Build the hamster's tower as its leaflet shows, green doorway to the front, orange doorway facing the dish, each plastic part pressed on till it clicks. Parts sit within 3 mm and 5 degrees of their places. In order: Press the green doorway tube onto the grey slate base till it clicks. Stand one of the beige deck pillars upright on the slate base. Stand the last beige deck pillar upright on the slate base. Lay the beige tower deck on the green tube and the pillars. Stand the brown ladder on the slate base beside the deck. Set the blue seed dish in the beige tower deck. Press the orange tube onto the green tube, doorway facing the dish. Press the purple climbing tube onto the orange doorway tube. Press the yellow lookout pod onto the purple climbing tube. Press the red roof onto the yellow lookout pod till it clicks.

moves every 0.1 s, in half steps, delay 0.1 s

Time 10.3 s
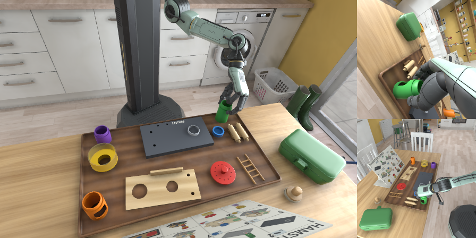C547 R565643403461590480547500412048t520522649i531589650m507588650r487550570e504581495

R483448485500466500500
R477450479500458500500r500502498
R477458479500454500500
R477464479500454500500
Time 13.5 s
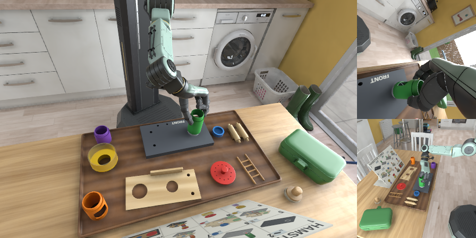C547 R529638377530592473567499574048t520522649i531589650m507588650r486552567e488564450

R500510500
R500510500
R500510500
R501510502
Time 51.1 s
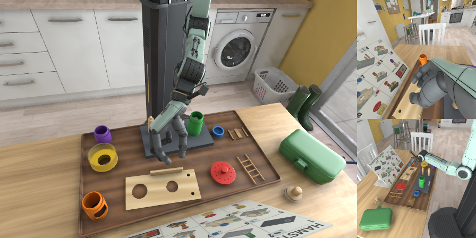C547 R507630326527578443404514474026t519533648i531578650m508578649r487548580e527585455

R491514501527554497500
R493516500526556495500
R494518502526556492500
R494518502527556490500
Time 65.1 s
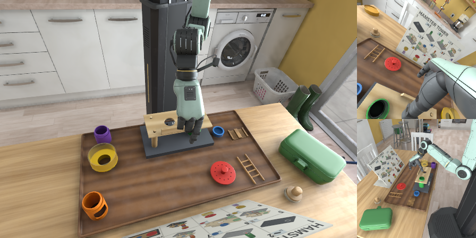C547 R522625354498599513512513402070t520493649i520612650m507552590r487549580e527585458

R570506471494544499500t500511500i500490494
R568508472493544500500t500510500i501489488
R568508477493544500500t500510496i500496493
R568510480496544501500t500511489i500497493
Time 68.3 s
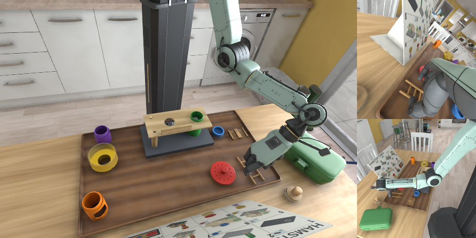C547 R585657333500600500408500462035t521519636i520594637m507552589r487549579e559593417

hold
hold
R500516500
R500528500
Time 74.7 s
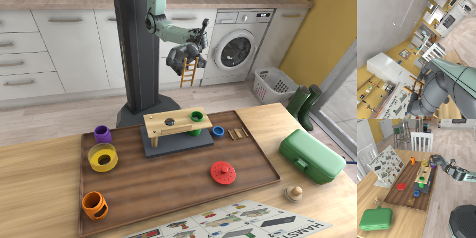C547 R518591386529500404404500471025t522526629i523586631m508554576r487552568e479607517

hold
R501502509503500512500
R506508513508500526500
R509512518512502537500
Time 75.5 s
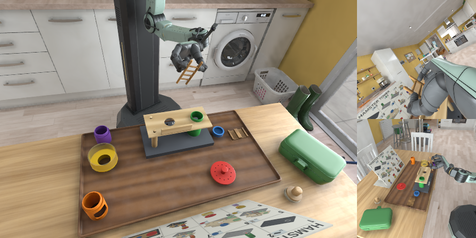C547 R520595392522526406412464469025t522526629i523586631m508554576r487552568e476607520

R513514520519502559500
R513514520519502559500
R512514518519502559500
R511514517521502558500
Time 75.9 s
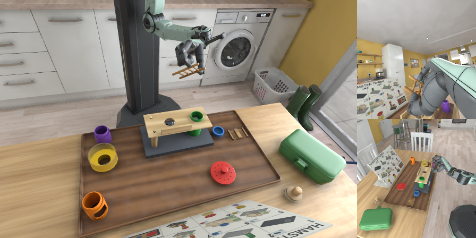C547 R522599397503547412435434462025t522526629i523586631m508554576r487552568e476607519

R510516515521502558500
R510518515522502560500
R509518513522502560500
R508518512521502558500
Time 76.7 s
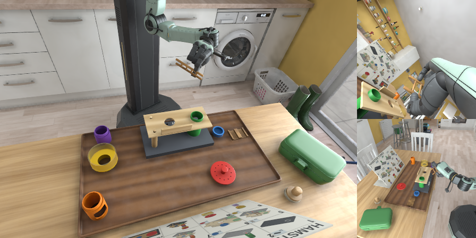C547 R523608404450553432504423437025t522526629i523586631m508554576r487552568e479607516

R497522507521502558500
R494524506521502558500
R493524504523502557500
R493524504523502557500
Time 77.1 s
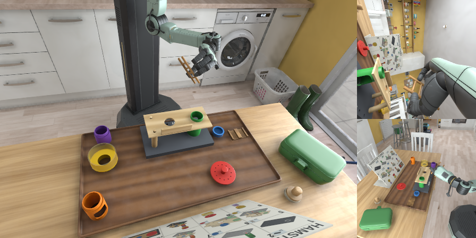C547 R521612406430539440531441425025t522526629i523586631m508554576r487552568e480607515

R491524504523504557500
R488522503521504558500
R487522502522502560500
R487524502524502558500
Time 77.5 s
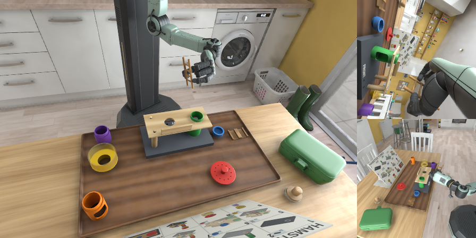C547 R518616407415510448549478416025t522526629i523586631m508554576r487552568e482607514

R486524500523502557500
R484522501523502557500
R482522502523502557500
R481522500523502557500
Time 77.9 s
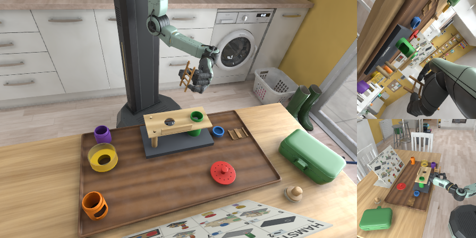C547 R515620407416481448549517415025t522526629i523586631m508554576r487552568e482607514

R480520499523504557500
R480520499523504557500
R480520499524502558500
R478520500524502558500
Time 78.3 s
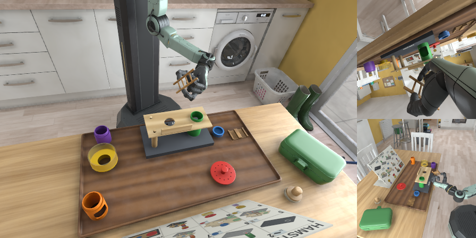C547 R511624407429456444531551420025t522526629i523586631m508554576r487552568e481607515

R477520501523502557500
R477518498523502557500
R476518496523502557500
R475516495523502557500
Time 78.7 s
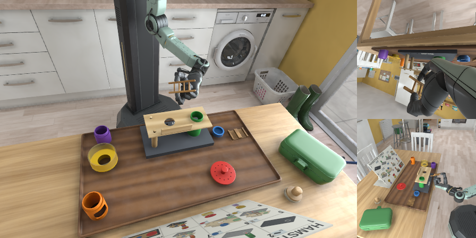C547 R508627406449442437506571430025t522526629i523586631m508554576r487552568e479607516

R477514494524500558500
R477512494524500558500
R476512492523502557500
R478510488521502558500
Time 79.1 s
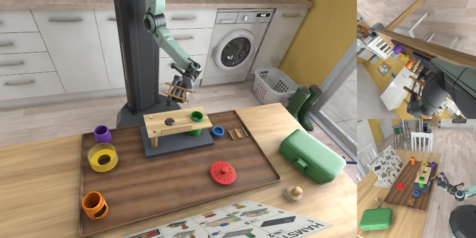C547 R503630404480438424466577446025t522526629i523586631m508554576r487552568e476607520

R478508485522502560500
R479506483524500558500
R482502480523500557500
R485500477523502557500
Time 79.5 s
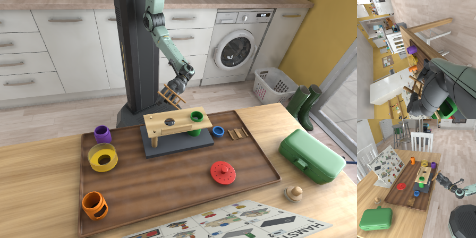C547 R500632401502448415437565458025t522526629i523586631m508554576r487552568e476607523

R486498475523502557500
R485496474523500557500
R487498473523500557500
R490498473521500553500
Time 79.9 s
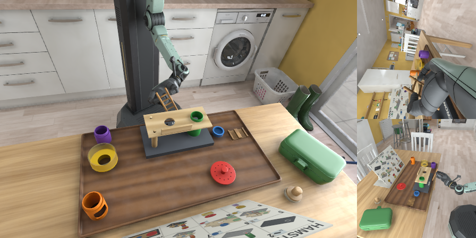C547 R497633395521469407413539468025t522526629i523586631m508554576r487552568e476607525

R492498474519500547500
R494502476516500540500
R497504478512500533500
R502510475507500522500
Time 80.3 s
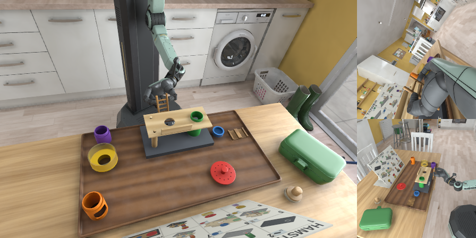C547 R495634388528495404404507471025t522526629i523586631m508554576r487552568e478607524

R507516474504500509500
R505510482
hold
hold
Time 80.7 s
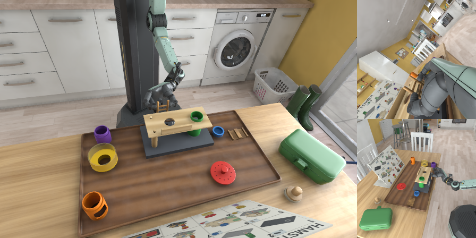C547 R496637384529500404404500471025t522526629i523586631m508554576r487552568e480607520

hold
hold
hold
R501506497497502499500
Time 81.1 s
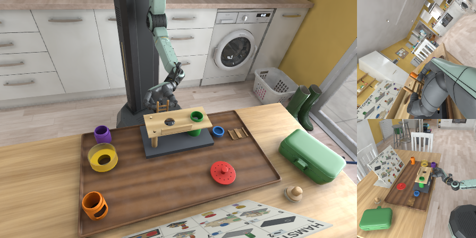C547 R496637384529500404404501471025t522526629i523586631m508554576r487552568e480607520

R501508494493502497500
R505510492491500497500
R505510492493500497500
R502510496496500498500
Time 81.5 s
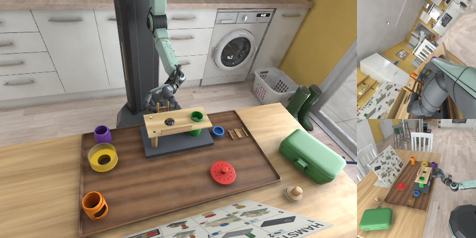C547 R496638383528495404404501472025t522526629i523586631m508554576r487552568e481607517

R500510500
R500510500
R500510500
R500512500
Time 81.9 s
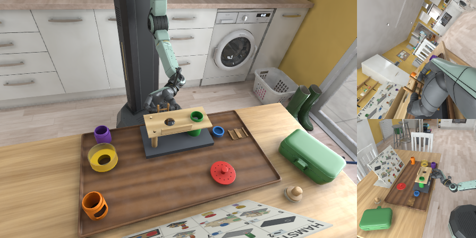C547 R497640382528493404404501472025t522526629i523586631m508554576r487552568e482607515

R500512500
R500510500
R500506500
R500504500
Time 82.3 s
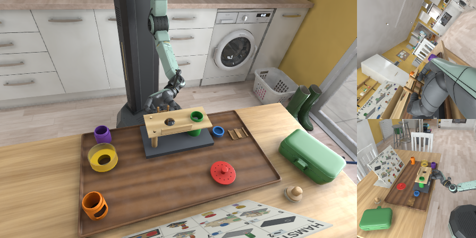C547 R497643382528493404404501472025t522526629i523586631m508554576r487552568e483607513

hold
hold
R498502504t501508498i501491497
R497502507t500501500i500498500
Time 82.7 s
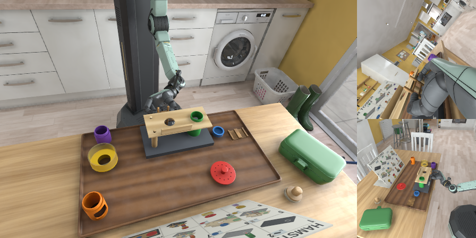C547 R497643382528493404404501472025t522526629i523586631m508554576r487552568e483607513

Rt500499500i500501500
hold
R500500500t500499500i500502500
Rt500498500
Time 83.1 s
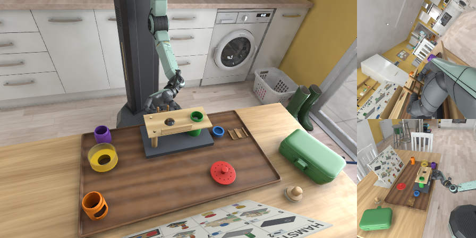C547 R496643383528493404404501472026t522525629i523586631m508554576r487552568e482607514

Rt499496502i499505501m500499503r500499503
Rt496494506i498507506m500499507r500498506
Rt497496505r500499506
Ri499503504m500500507r500499507
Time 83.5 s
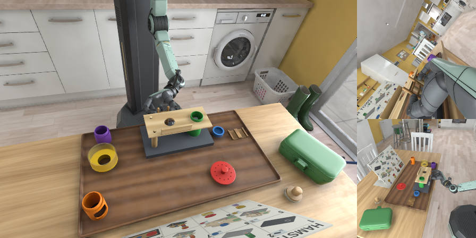C547 R496643383528493404404501472034t520520633i521593635m508553580r487550572e482607514

Rt500499501m500500507r500499506
R499500503m500499506r500498505
R495500515
R492500532t501500500
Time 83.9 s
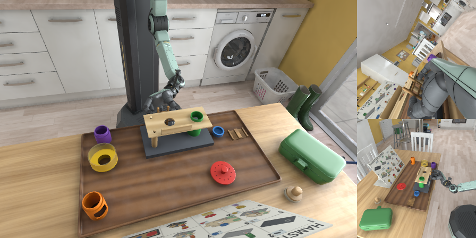C547 R496643383528493404404501472036t519519635i521594637m508553588r487549578e482607514

R487496542m500500501
R486490545
R491476530
R498468511
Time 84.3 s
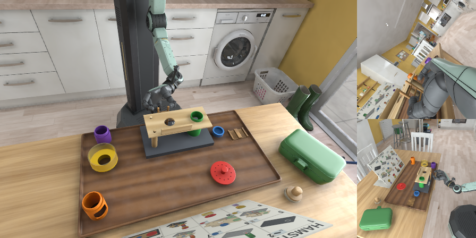C547 R494642393528494404404501472036t520519635i521594637m508552590r487548579e478607525

R501478502
R500492500
hold
hold
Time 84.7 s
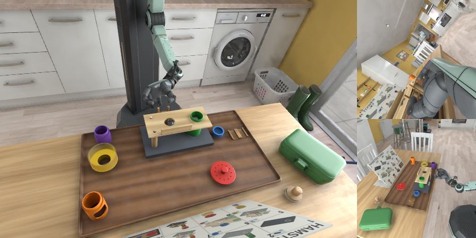C547 R494638393528494404404501472036t520519635i521594637m508552590r487548579e477606526

hold
Rt501497504i500504505m500500505
Rt501488510i502514511m499506526
Rt500478513i503524512m498533551
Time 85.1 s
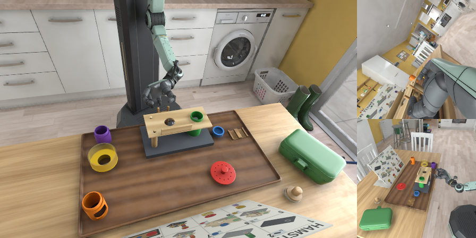C547 R494637393528493404404501472039t521517637i520597640m508552593r487548579e477606526

Rt494474508i506525507m498560552
Rt499480503i507512503m498560533
Rt501491500i507505500m503543510
Rt502496500i505502500m503521501
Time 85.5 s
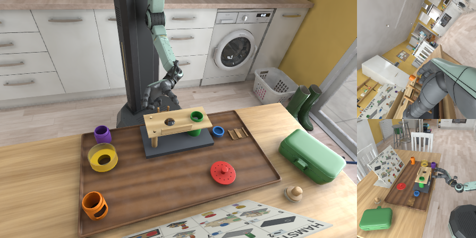C547 R494637393528493404404501472104t517491648i526624649m505604649r487548579e477606526

hold
hold
hold
hold
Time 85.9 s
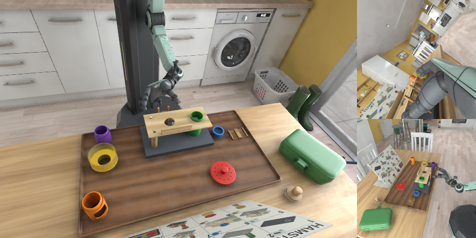C547 R494637393528493404404501472116t520488647i531625649m508625650r487548579e477606526

R506482498498504489500t500506502i500496501m500499500
R513462498495506474500t500510502i500493501m500496500
R521448499495508463500t500513501i500490501m500492500
R524440496494510454500t500512500i500490500m500490500
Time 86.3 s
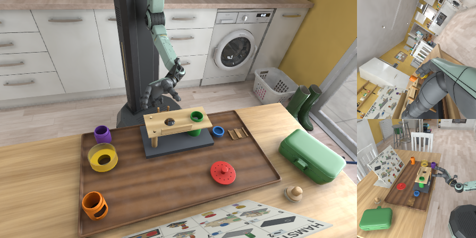C547 R495632393523487404404513475108t520494649i531620650m508623650r487548579e476606525

R528436496492512448500t500509500i500490500m500489500
R531436496492514443500t500508500i500490500m500489500
R536440496491514442500t500509500i500490500m500489500
R539444494491514442500t500503500i500490500m500489500
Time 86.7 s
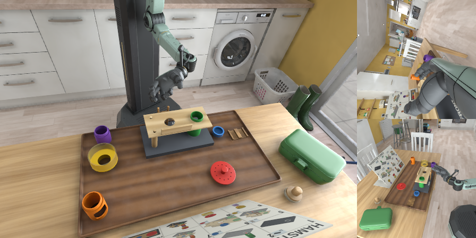C547 R500619392508476403413545482085t520505649i531608650m508611650r487548579e477607522

R543450493491516442500t500503500i500497500m500495500
R548454493491518442500t500502500i500497500m500495500
R552462492491518442500
R555470493491518442500t500502500
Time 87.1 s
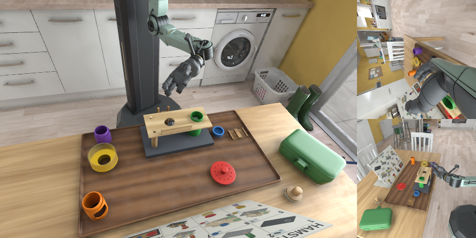C547 R509608391484471406439578486072t520511649i531601650m508602650r487548579e484607512

R558474493491520442500
R561478494491520442500t500508499i499496499m500495499r500500498
R561482494492520443500t499501500i500499500m500499500r500500501
R559486492493522442500t500504500i500498500m500497500r499500500
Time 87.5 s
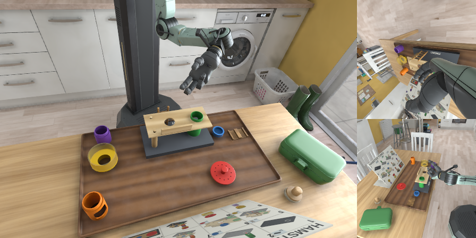C547 R520602390458477412477596485066t520513649i531598650m508598650r487548579e496606501

R559490492495522441500t500497500i500502500m500502500r500500501
R559496492496522443500
R557502492499522443500
R556506490499522443500
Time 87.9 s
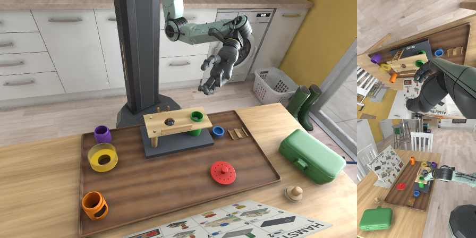C547 R533601389437496422518596480065t520514649i530598650m508598650r486548579e508602491

R553514489501522442500
R548522490501522442500
R540530488503524443500
R533536488506524443500
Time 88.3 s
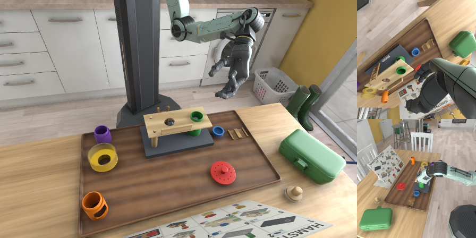C547 R545606387429525435553580472066t520513649i530599650m508598650r487548579e514598484

R526544488506524443500
R520550487508524442500
R515554486510522443500
R510558486510522443500
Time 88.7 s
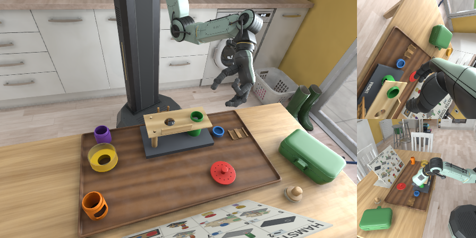C547 R552618385437562452578549461066t520513649i530599650m508598650r487548579e511598480

R506566487513522444500
R503570486515522447500
R500568486516520451500
R501568487515516454500
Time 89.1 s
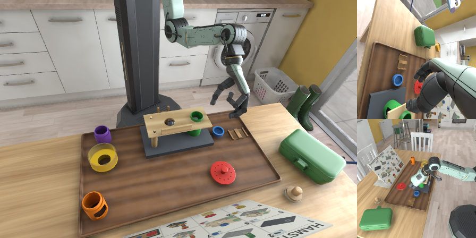C547 R555633383461587469584520449066t520513649i530599650m508599650r487548579e504600480

R502564489514514460500
R501560490512512468500
R497552492507506478500
R497542495504502488500
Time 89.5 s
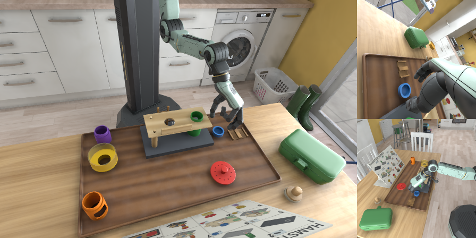C547 R557646381482597481582504442066t520513649i530599650m508598650r487548579e500600480

R496524498
hold
hold
R500500500
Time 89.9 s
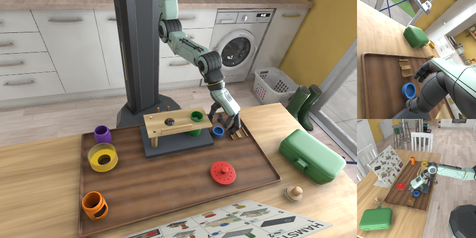C547 R557651380488598483581500442066t520513649i530599650m508599650r487548579e499601481

R500504500
R501516497
R499530496t500502500i500498500m500498500
R499530496499500498500t500506500i500495500m500495500
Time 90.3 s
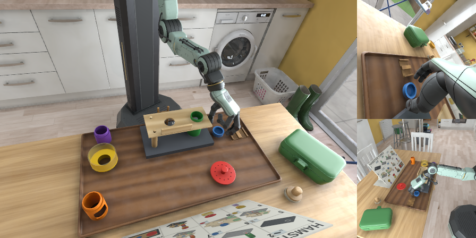C547 R557654380487598483581500442066t520513649i530599650m508598650r487548579e499601480

R499524498t500509500i500491500m500492500
R498514501t500511500i500490500m500490500
R500504500t500511500i500489500m500489500
Rt500501500i500499500m500499500
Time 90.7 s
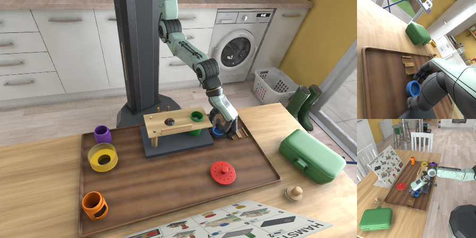C547 R557658380488598483581500442047t520523649i530589650m508589650r487548579e499601480

Rt500505499i500498500m500498499r500500498
Rt501513497i499496499m500496498r500500496
Rt501517497i499493499m500493498
Rt501514497i499492498r500500496
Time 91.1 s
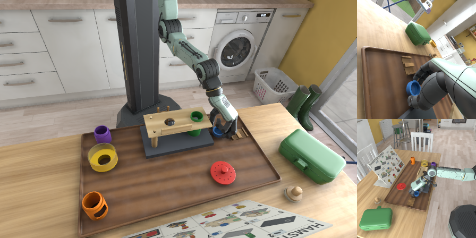C547 R557658380488598483581500442044t520526648i530588650m508588649r487548577e499601480

Rt501516497i499489498m500490498r500500497
Rr500500497
Rr500501497
R500496500r500501497
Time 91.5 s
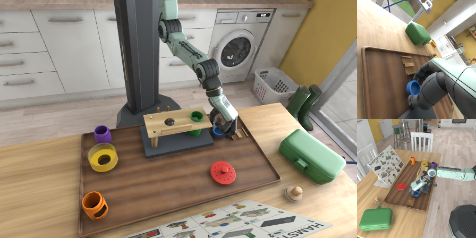C547 R557658380488598483581500442042t520526648i530587650m508587650r487549573e499601480

R498476501
R497454499500498500500r500501497
R493432500500492500500
R487416502500486500500
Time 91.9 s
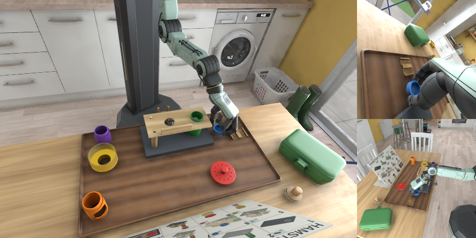C547 R557653380488598482582499442042t520525648i530587650m508586650r487550570e498601481

R479404501501478502500r500502499
R470398498501474502500
R447410492503470501500
R422428487503468501500
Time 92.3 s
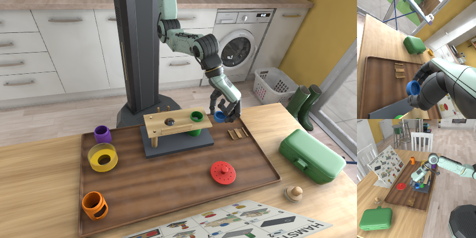C547 R552632380491598480589499455042t520525648i530587650m508586650r487552568e497600477

R403450480503468501500
R394470476503466501500
R393484475501468502500
R394494474501472502500
